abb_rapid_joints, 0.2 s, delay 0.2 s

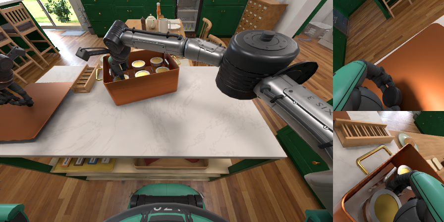R joints 102 -8 -93 58 74 -58 37, 578 208 102, -1 -1 -100, 82 58 -1, 62, tips 15 7 124, 24 84 125, 6 84 125, -10 43 56, -22 42 51. L joints 109 79 -107 84 56 -89 100, 474 615 63, 0 0 -100, 6 -100 0, 27, tips 15 -25 124, 24 -68 125, 7 -66 125, -10 -43 56, -22 -41 51. Torso joints 215. Base. Head 0 43. Camera 151 1 417, 61 0 -79, 0 -100 0
T_ROB_R: MoveAbsJ [102.4,-8.1,-93.5,57.9,73.5,-57.8,37.2], vmax, fine, tool0;
T_ROB_R: g_MoveTo 61.8;
T_ROB_R: Set_thumb [15.2,7.3,124.4];
T_ROB_R: Set_index [24.0,84.2,125.4];
T_ROB_R: Set_middle [6.0,84.0,125.1];
T_ROB_R: Set_ring [-10.3,43.0,56.3];
T_ROB_R: Set_little [-22.1,42.2,51.2];
T_ROB_L: MoveAbsJ [108.8,79.4,-106.5,84.0,55.8,-89.3,100.3], vmax, fine, tool0;
T_ROB_L: g_MoveTo 26.9;
T_ROB_L: Set_thumb [15.4,-25.3,124.1];
T_ROB_L: Set_index [24.4,-68.2,125.5];
T_ROB_L: Set_middle [6.8,-66.2,124.9];
T_ROB_L: Set_ring [-9.6,-42.8,55.8];
T_ROB_L: Set_little [-21.8,-41.5,50.7];
Set_torso [215.3];
Set_base [0.0,0.0,0.0];
Set_head [0.1,43.1];

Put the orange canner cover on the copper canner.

T_ROB_R: MoveAbsJ [102.5,-7.9,-93.4,58.3,73.5,-57.9,37.3], vmax, fine, tool0;
T_ROB_R: g_MoveTo 66.7;
T_ROB_R: Set_thumb [15.0,4.5,124.3];
T_ROB_R: Set_index [24.2,86.9,125.4];
T_ROB_R: Set_middle [5.9,86.8,125.3];
T_ROB_R: Set_ring [-10.6,42.5,55.7];
T_ROB_R: Set_little [-21.7,42.2,51.3];
T_ROB_L: MoveAbsJ [109.1,79.6,-106.3,84.5,55.7,-89.8,100.3], vmax, fine, tool0;
T_ROB_L: g_MoveTo 12.1;
T_ROB_L: Set_thumb [18.7,-58.2,111.0];
T_ROB_L: Set_index [21.4,-48.4,118.5];
T_ROB_L: Set_middle [5.9,-50.4,117.9];
T_ROB_L: Set_ring [-9.7,-43.0,55.7];
T_ROB_L: Set_little [-21.4,-41.5,50.7];
Set_base [0.0,-0.1,0.0];
